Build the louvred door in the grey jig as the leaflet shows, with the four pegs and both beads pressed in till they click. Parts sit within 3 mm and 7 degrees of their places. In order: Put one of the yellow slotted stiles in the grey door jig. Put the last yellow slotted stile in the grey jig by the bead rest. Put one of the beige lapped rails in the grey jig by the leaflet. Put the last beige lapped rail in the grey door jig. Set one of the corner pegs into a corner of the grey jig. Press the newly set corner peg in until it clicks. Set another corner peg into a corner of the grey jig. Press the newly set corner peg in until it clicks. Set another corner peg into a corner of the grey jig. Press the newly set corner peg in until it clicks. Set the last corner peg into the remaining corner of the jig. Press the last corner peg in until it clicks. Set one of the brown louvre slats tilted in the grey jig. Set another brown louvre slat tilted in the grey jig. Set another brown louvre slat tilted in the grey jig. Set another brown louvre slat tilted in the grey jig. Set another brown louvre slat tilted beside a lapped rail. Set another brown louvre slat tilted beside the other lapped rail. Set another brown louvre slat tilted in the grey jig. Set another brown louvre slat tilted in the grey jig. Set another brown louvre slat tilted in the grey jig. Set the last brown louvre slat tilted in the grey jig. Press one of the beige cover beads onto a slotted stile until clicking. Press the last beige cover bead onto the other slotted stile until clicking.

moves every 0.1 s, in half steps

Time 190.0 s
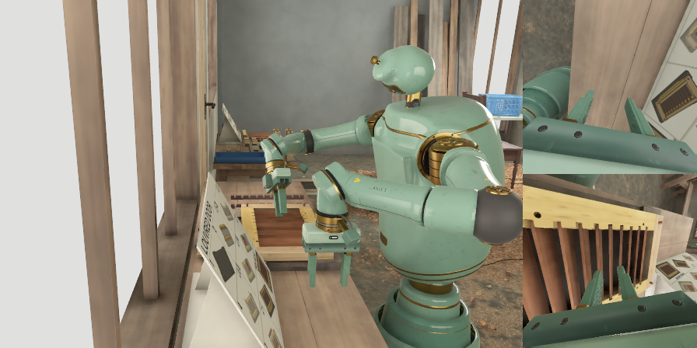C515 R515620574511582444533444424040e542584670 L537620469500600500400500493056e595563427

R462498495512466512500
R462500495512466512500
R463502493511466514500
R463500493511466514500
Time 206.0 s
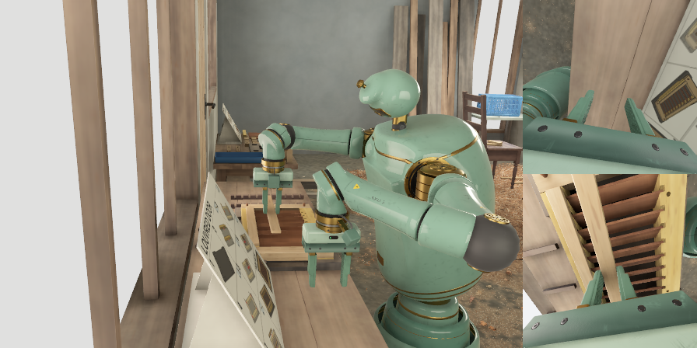C515 R511616570497600499600503508025e520574642 L537620469500600500400500493056e594575426

R610486509e505472515
R608488509e503476505
R602492507e500482498
R580512507e499496494
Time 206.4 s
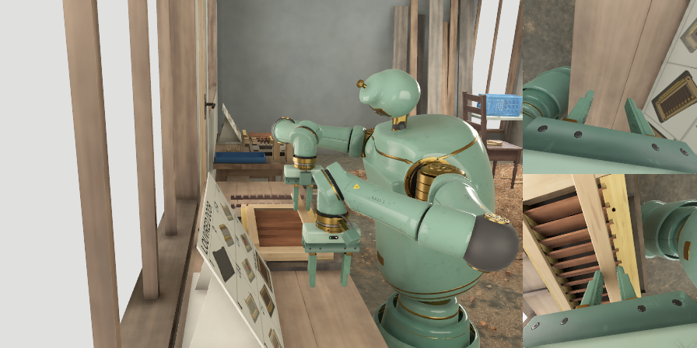C515 R533615571497600499600503508025e521569643 L537620469500600500400500493056e594575426

R556530505
R530536502
R512532500
R502520500
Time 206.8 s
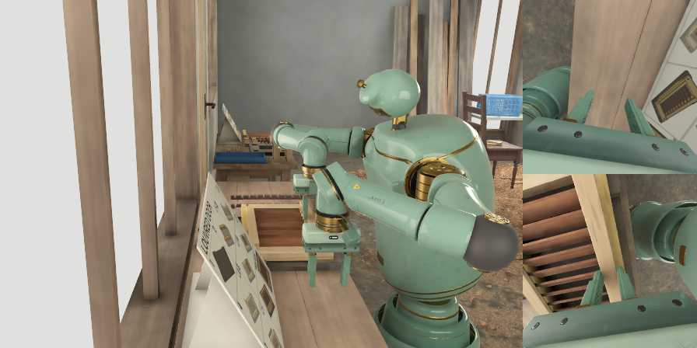C515 R538622571499600500600501508025e520572642 L537620469500600500400500493056e594575426

hold
hold
R502498500
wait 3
R502504500
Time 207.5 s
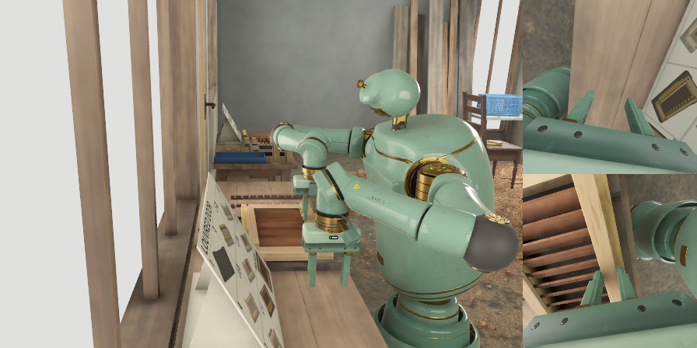C515 R538622571498600499600502508025e520573643 L537620469500600500400500493056e594575426

R502510498500500498500
R502512498
R500510500
hold
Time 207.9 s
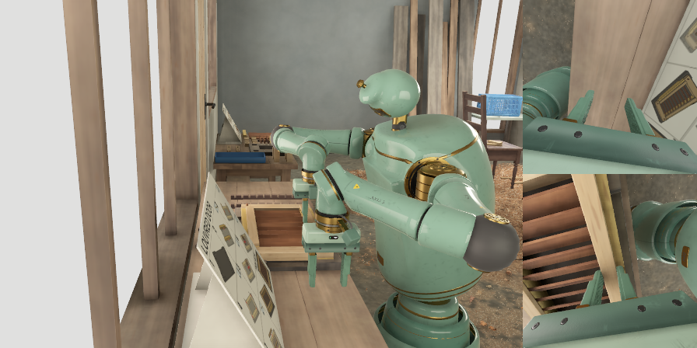C515 R538625571499600500600501508025e520575642 L537620469500600500400500493056e594575426

hold
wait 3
R502504500
R502508500
R502510500
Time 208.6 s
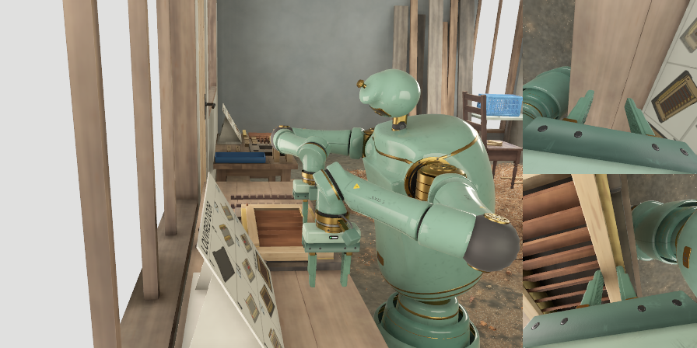C515 R538626571499600499600501508025e520576642 L537619469500600500400500493056e594575426

R500510500
R500510500
hold
R500506500
R500502500
R500498500
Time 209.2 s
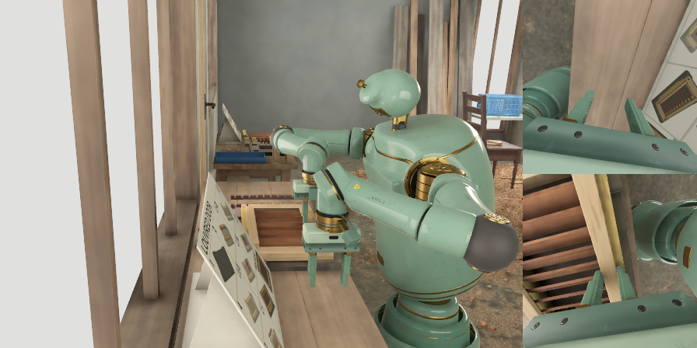C515 R538626571499600500600501508025e520576642 L537620469500600500400500493056e594575426

R500494500
hold
hold
hold
R502498500
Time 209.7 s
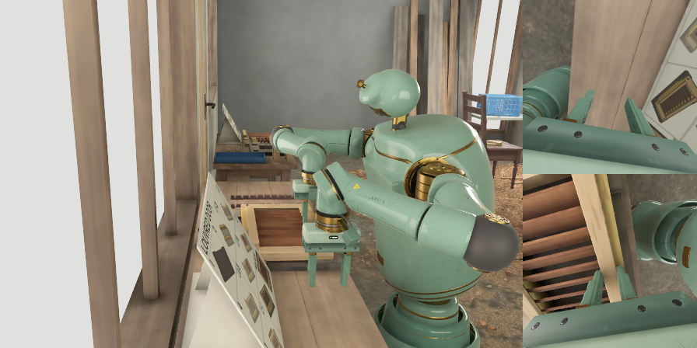C515 R538625571499600500600501508025e520576642 L537619469500600500400500493056e594575426

R502500500500500502515
R502500500
hold
hold
R500498502
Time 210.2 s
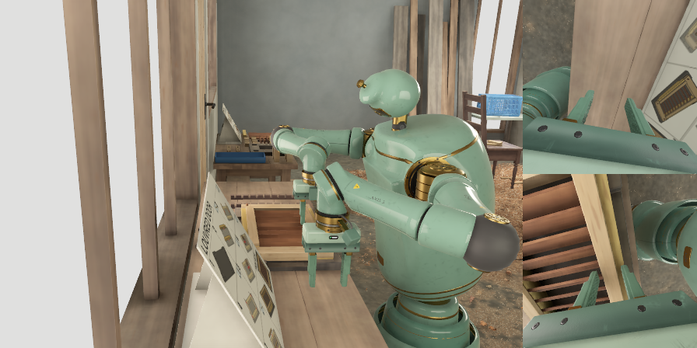C515 R538626571499600499600501508040e520576642 L537620469500600500400500493056e594575426

R499484504
R498468512
R488456540e514476545
R478454571500500500530
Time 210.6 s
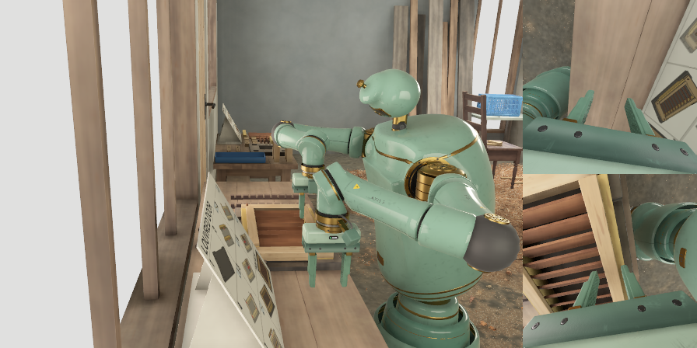C515 R537620575499600499600502508040e522572647 L537620469500600500400500493056e594575426

R470462592
R467470600
R466474603
R466476603e564504594
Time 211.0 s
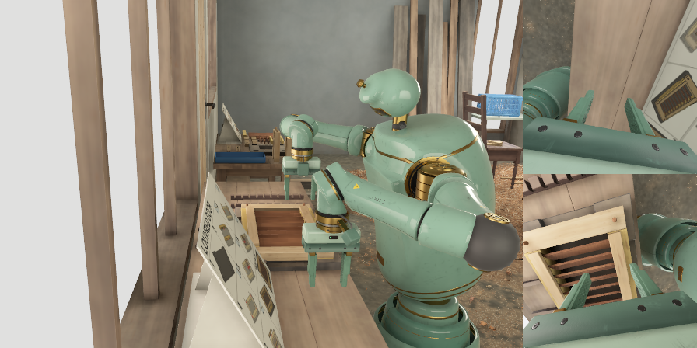C515 R530613596498600499600502508070e532569669 L537620469500600500400500493056e594575426

R466476603e567508584
R466476605
R466476605
R466478605
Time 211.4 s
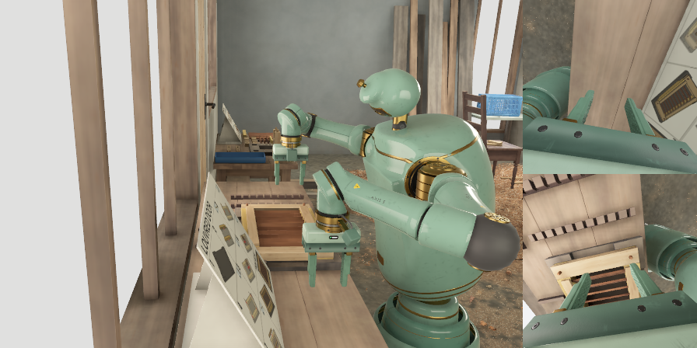C515 R523607618499600499600502508070e548570686 L537619469500600500400500493056e594575426

R464484601
R468492594
R479510565
R490524533
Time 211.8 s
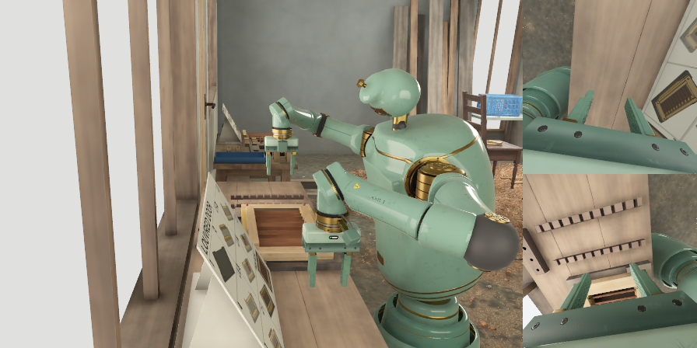C515 R517606637499600499600501508070e559572693 L537619469500600500400500493056e594575426

R496520511
hold
hold
R502500500
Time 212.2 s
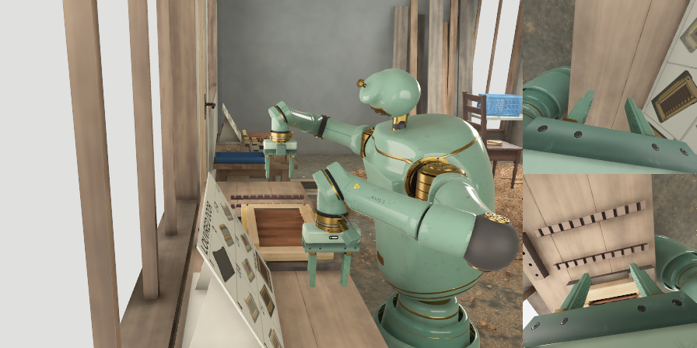C515 R516609638499600500600501508070e560573694 L537619469500600500400500493056e594575426

hold
hold
hold
hold
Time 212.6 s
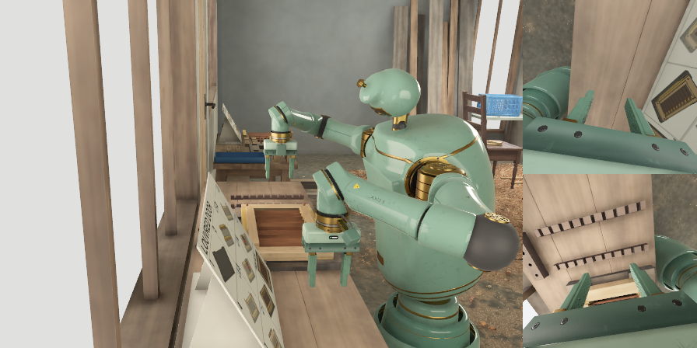C515 R516609638499600500600501508070e560573694 L537620469500600500400500493056e594575426

hold
hold
hold
hold
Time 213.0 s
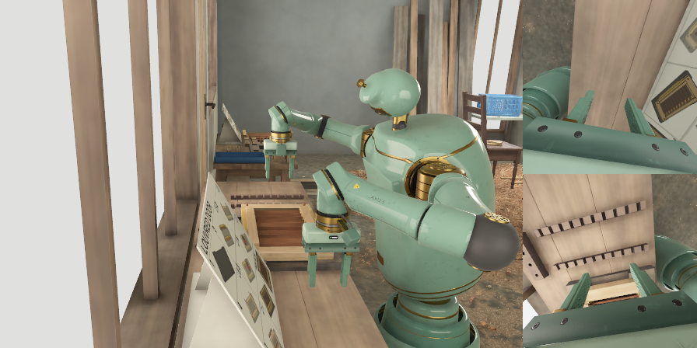C515 R516609638499600500600501508070e560573694 L537620469500600500400500493056e594575426

done
